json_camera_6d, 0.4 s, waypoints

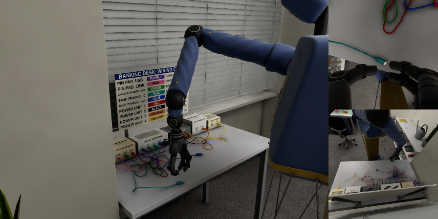R 77 306 1262, 10 97 23, 59 -24 77, 25, tips 0 -25 158, 15 23 160, -15 23 160. Camera 721, -2 -96 -29
{"arm": {"position": [0.077, 0.306, 1.262], "rotation": [-0.805, -0.054, 0.591, 0.585, -0.243, 0.774], "gripper": 0.025, "thumb": [0.000, -0.025, 0.158], "index": [0.015, 0.023, 0.160], "middle": [-0.015, 0.023, 0.160]}}

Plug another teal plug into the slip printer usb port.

{"arm": {"position": [0.077, 0.310, 1.264], "rotation": [-0.991, 0.100, 0.093, 0.060, -0.295, 0.954], "gripper": 0.025, "thumb": [0.000, -0.025, 0.159], "index": [0.015, 0.023, 0.160], "middle": [-0.015, 0.023, 0.160]}}
